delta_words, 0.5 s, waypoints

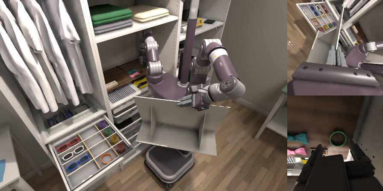R -25 820 1594, 0 100 2, 58 -1 81, 86. L 150 496 554, -63 65 41, 17 -40 90, 7. Base. Camera 959, -2 63 78, 100 4 0

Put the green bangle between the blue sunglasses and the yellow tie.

R right 8 down 50 away 13 tipnear 2 cw 1 L near 1 tipaway 0 close 7 B500500500
